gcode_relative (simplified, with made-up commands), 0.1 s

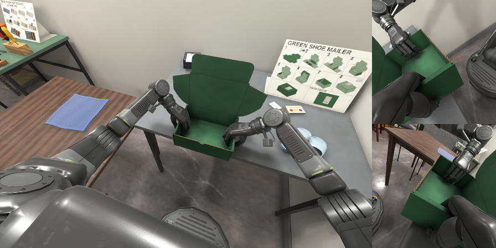R 471 -43 23, -12 4 -99, 2 100 4, 7, tips 16 37 122, 22 59 125, 4 60 124, -12 61 121, -29 61 109. L 467 219 25, -11 5 -99, 2 100 5, 3, tips 17 -48 122, 20 -66 124, 4 -66 124, -13 -66 122, -28 -87 110. Base. Head 20 51. Camera 74 27 625, 57 22 -79, 35 -94 -1

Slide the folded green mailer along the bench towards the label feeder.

T1 G91 G1 X-0.2 Y-0.9 Z0.0 A0.0 B0.1 C-0.7 S4.0
T2 G91 G1 X0.0 Y0.0 Z0.0 A0.0 B0.0 C0.0 S0.2
